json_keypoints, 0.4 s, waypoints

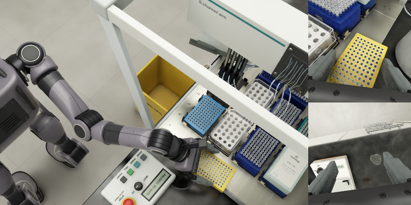R 486 -363 152, 0 0 -100, 0 100 0, 94. L 723 364 23, 68 35 -64, 43 -90 -4, 94. Camera 770 51 1041, -29 33 -90, 76 65 -1
{"right": {"points": [485.9, -362.9, 272.4, 485.8, -419.8, 152.4, 485.9, -305.8, 152.4]}, "left": {"points": [641.0, 322.2, 99.8, 747.4, 313.0, 20.7, 698.2, 415.8, 24.7]}}

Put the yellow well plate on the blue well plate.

{"right": {"points": [486.0, -362.9, 272.3, 485.8, -419.8, 152.3, 486.0, -305.8, 152.4]}, "left": {"points": [655.8, 298.8, 99.7, 761.1, 315.3, 20.3, 689.0, 403.5, 24.8]}}
